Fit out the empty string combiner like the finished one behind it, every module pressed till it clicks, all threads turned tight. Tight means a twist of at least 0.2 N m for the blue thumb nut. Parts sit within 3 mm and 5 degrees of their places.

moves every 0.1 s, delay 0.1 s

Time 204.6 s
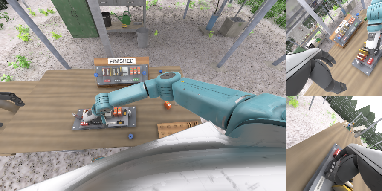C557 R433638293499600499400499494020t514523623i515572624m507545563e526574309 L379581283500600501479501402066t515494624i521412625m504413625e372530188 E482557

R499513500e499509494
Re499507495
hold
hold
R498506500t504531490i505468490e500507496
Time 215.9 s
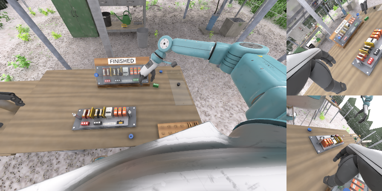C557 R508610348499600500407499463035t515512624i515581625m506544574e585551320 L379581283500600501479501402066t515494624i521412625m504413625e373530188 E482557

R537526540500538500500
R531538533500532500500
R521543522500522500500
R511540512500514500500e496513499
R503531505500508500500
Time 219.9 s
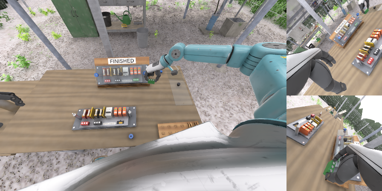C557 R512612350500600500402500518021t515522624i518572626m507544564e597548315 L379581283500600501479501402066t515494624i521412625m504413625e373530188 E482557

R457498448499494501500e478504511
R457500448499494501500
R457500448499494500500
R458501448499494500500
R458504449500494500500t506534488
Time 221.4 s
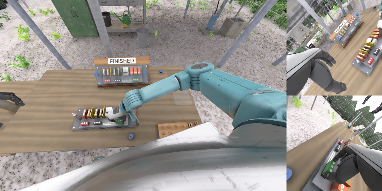C557 R466634294499600500400499495021t517522624i518572626m507545563e558571318 L379581283500600501479501402066t515494624i521412625m504413625e373530188 E482557

hold
R501500501501500500500
R502501502502501500500
R502502502
R500503501
R500504500
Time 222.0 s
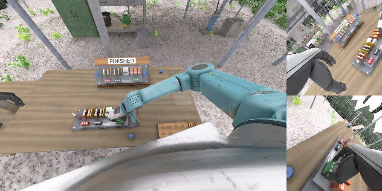C557 R467634295499600502400499496021t517522624i518572626m507545563e559571318 L379581283500600501479501402066t515494624i521412625m504413625e373530188 E482557

R500504499
R500505500
R500505500
R500504500
hold
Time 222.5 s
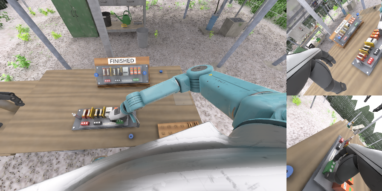C557 R467637295499600502400499496021t517522624i518572626m507545563e559572317 L379581283500600501479501402066t515494624i521412625m504413625e373530188 E482557

R500500500
hold
Rt505540484i504460482
R500502500t507553472i507449470
R500505500t507554470i509448468
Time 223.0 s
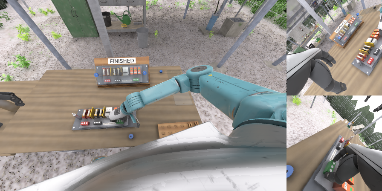C557 R467637295499600502400499495021t517522624i516572625m507545563e559573317 L379581283500600501479501402066t515494624i521412625m504413625e373530188 E482557

R500507501t507555468i510446467
R500508501t508554469
R499510501
R498512501501501500500
Rt506553469
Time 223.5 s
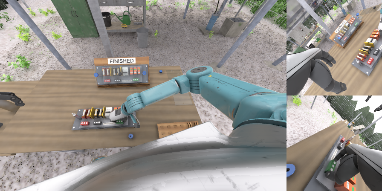C557 R467639295499600502400499495019t517525624i515574624m507545563e558574317 L379581283500600501479501402066t515494624i521412625m504413625e373530188 E482557

hold
hold
R498512502
hold
R498513502
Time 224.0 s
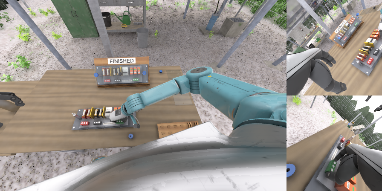C557 R467639295499600502400499495019t516525624i515574624m507545563e558574317 L379581283500600501479501402066t515494624i521412625m504413625e372530188 E482557

R498515502
R498516502
R498516502
hold
R499516502
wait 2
R499508502t503531489i505469490
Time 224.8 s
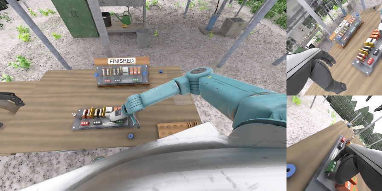C557 R466639295498600503400498495020t515524624i515573624m507545563e558574317 L379581283500600501479501402066t515494624i521412625m504413625e372530188 E482557

R499501502t500499500i500499500e498496502
R499500502i499501500e498496502
R499500501t499500500i498502500
R500498501t499500499i499502500
R500495501t499500499i500502500
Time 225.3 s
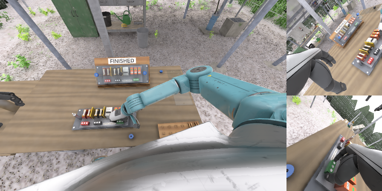C557 R467639295499600502400499496025t516520624i515575624m507545563e558573317 L379581283500600501479501402066t515494624i521412625m504413625e373530188 E482557

R500493500t499490500i500509501m500499504
R500493499t499489500i500509501m500499507
R500496500t500493501i500506501m500498507
Rt500499500i500500501m500500506
R500500500t500502500i500497500m500500504
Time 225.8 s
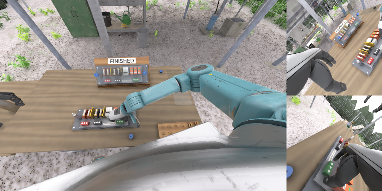C557 R467636295499600503400499496038t515510624i515584625m507543569e559572318 L379581283500600501479501402066t515494624i521412625m504413625e373530188 E482557

Rt500502500m500501503
hold
Rt500498501i501503501m499500505
Rt500490502i502512502m499505523
Rt500482500i504518500m498528544
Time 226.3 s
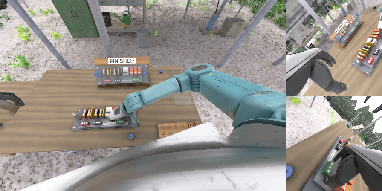C557 R467636295499600503400499496038t515511625i515584626m506543577e559572318 L379581283500600501479501402066t515494624i521412625m504413625e373530188 E482557

Rt500480498i505519498m497552543
Rt500486497m498550525
Rt500492498m501536506
Rm501517500
Rm501508500
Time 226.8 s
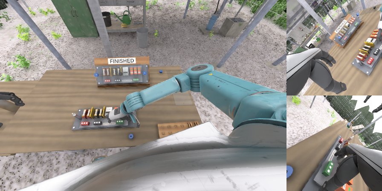C557 R467636295499600503400499496096t515488623i521605624m503601625e559572318 L379581283500600501479501402066t515494624i521412625m504413625e373530188 E482557

hold
hold
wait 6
R501487501500501500500t500511502i500491501m500494500
R505472504500502500500t500517502i500485501m500489500
R516459512500505500500t500516501i501486501m500488500
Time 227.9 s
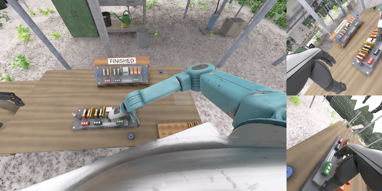C557 R467632295499600502400499497092t515493624i521599625m504603625e559571318 L379581283500600501479501402066t515494624i521412625m504413625e373530188 E482557

R529456521499509500500t500512500i501488500m500488500
R540465529499512500500t500511500i500488500m500488500
R548478535499514500500t500512500i500489500m500488500e553477496
R553490538500515499500t500505500i500495500m500488500e557479490
R554496539500515499500t500503500i500496500m500495500
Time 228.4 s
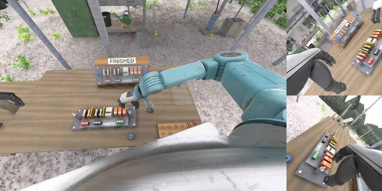C557 R486615309499600502401499516052t515514625i521579626m504583626e578559320 L379581283500600501479501402066t515494624i521412625m504413625e373530188 E482557

R554500538499515500500t500498500i500499500
R554500539499516500500t501513498i500490499m500496499
R554501539500516499500t500501500i500499500m500497500
R554500539500515499500t500510498i500493499m500495499
R554501539500515500500t499496500i500504500m500500501
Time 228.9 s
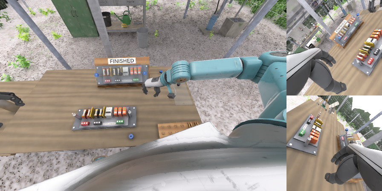C557 R515615330500600501410499544040t515520624i521574625m504576625e605551309 L379581283500600501479501402066t515494624i521412625m504413625e373530188 E482557

R554500539500516500500i500503500m500501500
R554500539500516499500t500495501
R554500539499515499500e516487483
R554502539499515500500e512490486
R554506539500515500500e508494490
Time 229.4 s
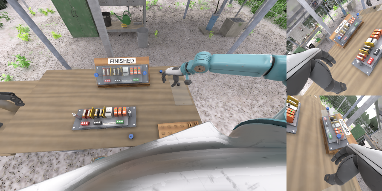C557 R544615350500600500426500567044t515517624i521576625m504577625e618545297 L379581283500600501479501402066t515494624i521412625m504413625e373530188 E482557

R552515537500515500500
R547524534500514500500
R534533524500510499500
R520535515501506499500
R509529507501504500500
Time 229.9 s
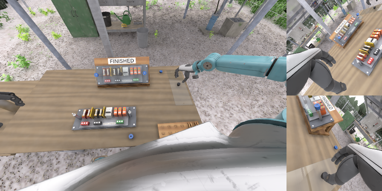C557 R567626367500600499443501582044t515517624i521576625m504577625e619545295 L379581283500600501479501402066t515494624i521412625m504413625e373530188 E482557

R504520502
R501511500
hold
hold
hold
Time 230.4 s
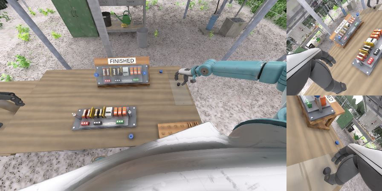C557 R568634368500600500445500584044t515517624i521576625m504577625e617549297 L379581283500600501479501402066t515494624i521412625m504413625e373530188 E482557

R500507499t500507500i500495500m500495500
R501515499t500512500i500489500m500489500
R500518499t500513500i500489500m500488500
R500517500t500510500i500489500m500489500
R500512500t501513497i499492498m500496499
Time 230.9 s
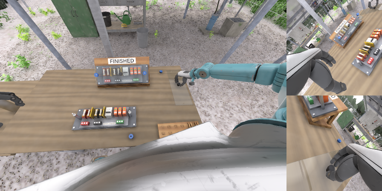C557 R568639368500600500445500584021t515529625i521565625m504566625e616551298 L379581283500600501479501402066t515494624i521412625m504413625e373530188 E482557

R501507500t503531486i499481492m500491495
Rt507547471i499471484m501485491
R500503500t507547468i499468482m501482491
Rt507547468i498467482m501480491
Rm501479491
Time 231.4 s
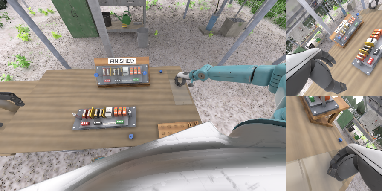C557 R568642368500600500445500584012t516535623i521561624m504565624e615552299 L379581283500600501479501402066t515494624i521412625m504413625e373530188 E482557

R500501500t506544472i498470484m501480491
R500494499499500499500t505540476i497473487m500481492
R500485499t504537480i497476489m500482493
R498468500500498500500t504533483i498479491m501484494
R497454499500497500500t504526488i497488495m502487495
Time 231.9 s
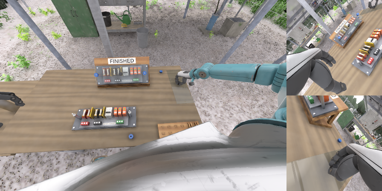C557 R568637367501600500445501583009t514537623i524555623m503566626e616551298 L379581283500600501479501402066t515494624i521412625m504413625e373530188 E482557

R494442498500495500500t503517493i497503501m501486495
R490437495500494500500t500505498i497506502m501487494
R482436491500492501500t502505498i499504501m502485494
R475440487499490500500t504509497i499505502m503482493
R464450482499487500500t504516493i499502501m502481492e500488502
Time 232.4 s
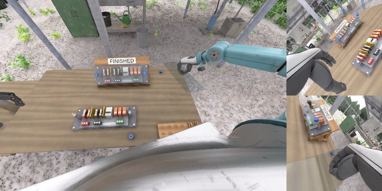C557 R562607365500600500436500577005t514540621i521549620m503571627e622542292 L379581283500600501479501402066t515494624i521412625m504413625e373530188 E482557

R455461478500484500500t504524488i499495498m502480492
R447477474500482500500t503525487i500491495
R443490471500481500500t504527487i500489495m501479492
R441497470499480501500t503526487
R441499470499480501500t503525487i498491496e475502528
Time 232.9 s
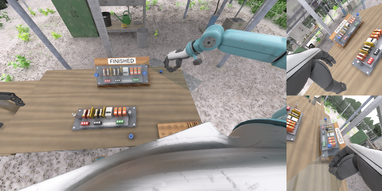C557 R537593351501600500416501554002t515541621i522548620m504569627e618540298 L379581283500600501479501402066t515494624i521412625m504413625e373530188 E482557

R440500469500480500500t501521490i497494497m501480492
R440499469500480500500t500514494i498497499m501482493
R441499469500480501500t500510497i500499501m501484495
R442500470500480501500t500506498i500502501m501486495
R442500470500480500500t499504499i500504501m501487495e452502527
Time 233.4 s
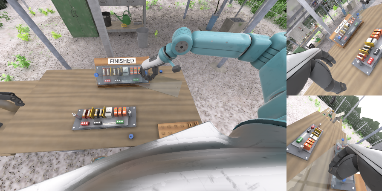C557 R505593335500600500402500519004t515539623i521549622m504568627e601542313 L379581283500600501479501402066t515494624i521412625m504413625e373530188 E482557

R441499470500480500500t499502499i500505502m501490496e448502524
R441499470500480501500t498501500i501506502m501492497e444502520
R441500470500480501500e441503516
R442501470500480500500t501494502i500506502m500501501e438503511
R442503470500480500500e436505505
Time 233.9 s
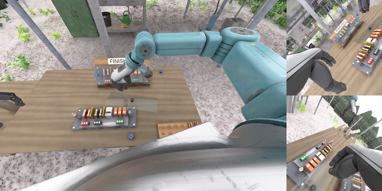C557 R474593319501600500402501482004t513539623i521557624m505559624e572543325 L379581283500600501479501402066t515494624i521412625m504413625e373529188 E482557

R453505475500484501500
R476504487500492501500
hold
hold
hold
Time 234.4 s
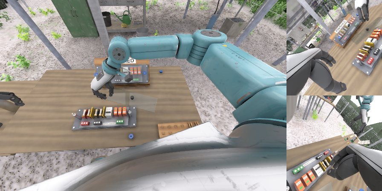C557 R459594311501600500406500465012t515533624i521560626m505560625e551545326 L379581283500600501479501402066t515494624i521412625m504413625e373530188 E482557

hold
R506507507499502500500t501497500i500503500m500503500
R513515515499505500500t501491500i500509500m500509500
R521525523498508500500t500486500i500514500m500514500
R526532528497510500500t500487500i500512500m500512500
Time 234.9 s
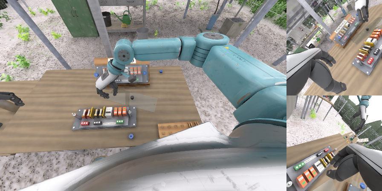C557 R462598315500600499405500469023t515528625i521566626m504566625e555547326 L379581283500600501479501402066t515494624i521412625m504413625e373530188 E482557

R529537531497511501500
R528538531497510501500
R527539529497510501500
R524540526498509501500e516516493
R519538520498507500500
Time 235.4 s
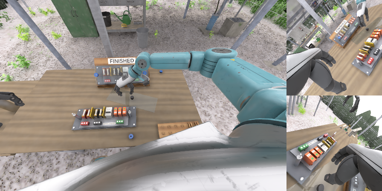C557 R477618330498600493401497488043t515517625i521576626m504576625e568558323 L379581283500600501479501402066t515494624i521412625m504413625e373530188 E482557

R513533514499505500500
R507525508500503500500
R503516504500502500500
R500508501
hold
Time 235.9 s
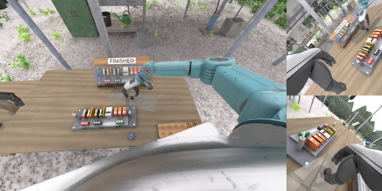C557 R482632336497600491400497495043t515517625i521576626m504576625e571564320 L379581283500600501479501402066t515494624i521412625m504413625e373530188 E482557

R500500500
hold
R500501500t500504500i500496500m500498500
R501507500t500510500i500491500m500492500
R501514500500500501500t500513500i500487500m500489500
R501517500t500512500i500488500m500488500
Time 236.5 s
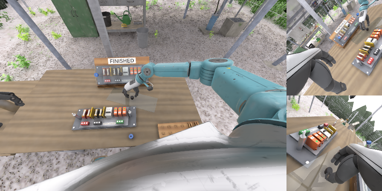C557 R482634336497600491400497495031t515524625i521570626m504571625e571565320 L379581283500600501479501402066t515494624i521412625m504413625e373530188 E482557

R500516500t500504500i500493500m500495500
R500512500t500499500m500495500
R500508500t502519493i500486495m500494498
Rt504538482i499475488m500488495
Rt506544476i498472485m500487493
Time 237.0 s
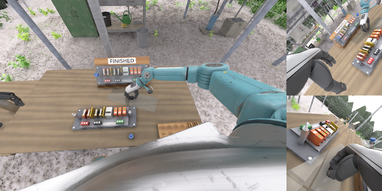C557 R482640336497600491400496495014t515531624i521559625m504563625e569569318 L379581283500600501479501402066t515494624i521412625m504413625e373530188 E482557

Rt505538480i498475487
Rt505533485i499478490m501488494
Rt504525490i498484494m501489496
Rt504520493i499487495m502491497
hold
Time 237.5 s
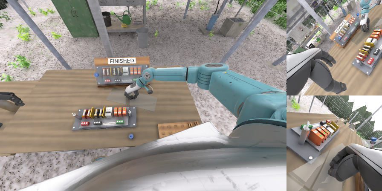C557 R482641336497600491400496494010t514535623i521557625m503563625e569570318 L379581283500600501479501402066t515494624i521412625m504413625e373530188 E482557

R500498500t503514496i499492497m501494498
Rt502511497i499494498
Rt502509497i499495498m500495498
R500500500t502509497
hold
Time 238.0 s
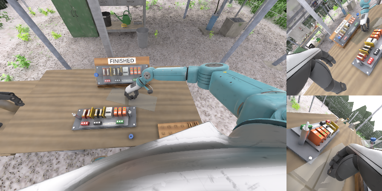C557 R482640336497600491400496494011t515534624i522557625m504563625e569569318 L379581283500600501479501402066t515494624i521412625m504413625e373530188 E482557

R499497500t502513496i499492497m501493498
R499493500500498500500t503516494i498490496m501491497
R498489501501495500500t502517494
R495485501501491499500t502518494i499489496m501491497
R491480500502489499500i499490496
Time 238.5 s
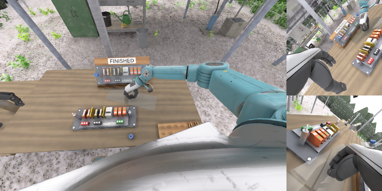C557 R481637336497600492401497490011t516534623i521557625m503563625e569569319 L379581283500600501479501402066t515494624i521412625m504413625e373530188 E482557

R486474497503488499500t502517494e486485508
R483470492503489499500t502516495i499491497m501493498e486483509
R481467488502491499500t502517494m501492497e486483508
R479468482501493500500t502519493i499489496m501491497e486484507
R477469479501495500500
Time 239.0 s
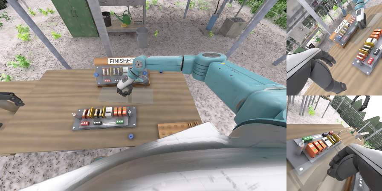C557 R473623332501600496404499471011t516534624i521556625m504563625e562561322 L379581283500600501479501402066t515494624i521412625m504413625e373530188 E482557

R475475475501496500500t501518494i499490496
R472482472t501516495i499491497m501492497
R470490470500499500500t501515495i499492497
R469496469500499500500t501513496i499493498m501493498
R470498469t501511497i499495498
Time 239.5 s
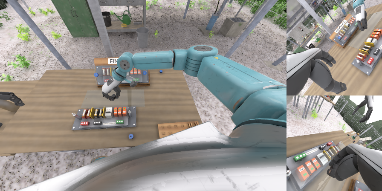C557 R459613318501600497406500466011t516533624i522556625m504563625e552556324 L379581283500600501479501402066t515494624i521412625m504413625e373530188 E482557

R472499471t500510497i499496498m500494498e474497496
R476500474t500508498i499497499
R479501478t500507498i499498499m500495498
R484503483
R488505488
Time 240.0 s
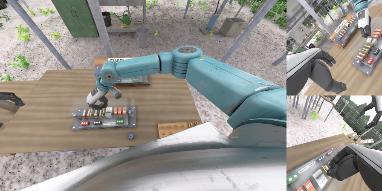C557 R446614304501600497406500465012t516533624i521557625m504562625e539556321 L379581283500600501479501402066t515494624i521412625m504413625e373530188 E482557

R493507493t500509498i500497499
R497506496t500511497i500495499m501494498
R499504499t500512496i499494498
Rt500510497
R500500500t500508498i499497499m501494498
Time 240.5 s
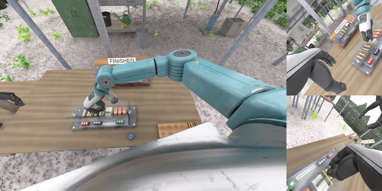C557 R443617302501600497406500465011t515533624i521557625m504563625e535558320 L379581283500600501479501402066t515494624i521412625m504413625e373530188 E482557

Rt500507498i500498499m500495498
hold
Rt500506498
Rt500507498
Rt500509497i499496499m501495498
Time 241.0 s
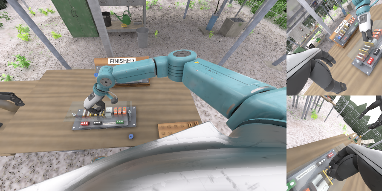C557 R443617302501600497406500465012t515532624i521557625m504562625e535558320 L379581283500600501479501402066t515494624i521412625m504413625e373530188 E482557

Rt501513496i499494498m501494498
R500500500t501514496m501493498
hold
Rt500513496
Rt500511496i499495498
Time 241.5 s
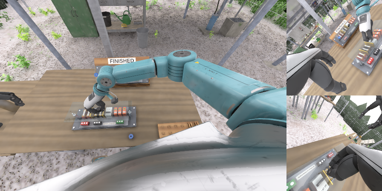C557 R443617302501600497406500465011t515533624i521557625m504563625e535558320 L379581283500600501479501402066t515494624i521412625m504413625e373530188 E482557

Rt500509497i499496499m501494498
R500500499t500508498i500497499
R500500498502499500500t500509498
R500501497503498500500
R500502498i499497499
R500504500501499500500t500508498i499498499m500495498
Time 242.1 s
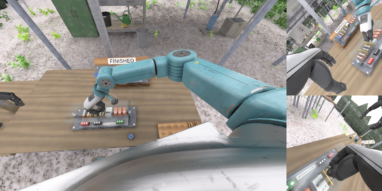C557 R443617301501600499407500464012t515532624i521557625m505563625e535558320 L379581283500600501479501402066t515494624i521412625m504413625e373530188 E482557

R500505500t500505498i499499499m500496498
R500505500t500504499i500499500m500497499
R500505500t500505499m500496499
R500505500t500510497i500496499m500495498
R500506500t500513496i499494498m500494498
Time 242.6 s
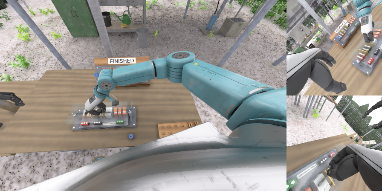C557 R443620301501600500407501463013t515532624i521557625m504563625e534559319 L379581283500600501479501402066t515494624i521412625m504413625e373530188 E482557

R500506500t500510497i499496498
R500505500t500507498i499497499m501495498
R500505500i500498499
R500505500
R500505500t500508498i500497499
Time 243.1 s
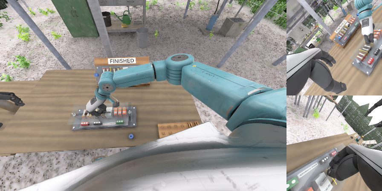C557 R443623301501600500407501463012t515533624i521557625m504563625e534561318 L379581283500600501479501402066t515494624i521412625m504413625e373530188 E482557

R500503500t499510497i499496499m500494498
Rt499511497i499495499
Rt500510497
Rt500509498i500496499
R500501500t500507498i500498499m501495498 Lt500497500i500503500m500502500
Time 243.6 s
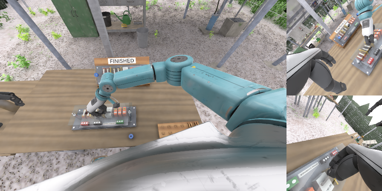C557 R443625301501600500407501463012t515533624i521557625m504563625e534562318 L379581283500600501479501402066t515494624i521412625m504413625e373530188 E482557

R500502500t500503499i500499499m500498499 Lt500494500i500506500m500507500
Rt500499500i499500500m500501500 Li500506500m500510500
Ri500501500 Lt500495500i500506500m500505500
Rt500498500i500502500m500502500 Lt500495500i500505500m500504500
Rt500497500i500503500m500503500 Li500504500
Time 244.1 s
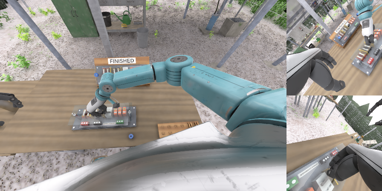C557 R443625301501600500407501463014t515532624i521557625m504564625e534562318 L379581283500600501479501402052t515488624i521420625m504421625e373530188 E482557

Rt500495500i500506500m500505500 Lt500498500i500501500m500501500
R501497500t500488500i500517500m500511500 Lt501483498i500511499m500506499
R501490500t500482500i500523500m500517500 Lt500499500i500501500m499500500
R500479500t500488500i500516500m500511500e500485506 Lt500502500m500499500
R501471501500501500500t500496500i500504500m500502500
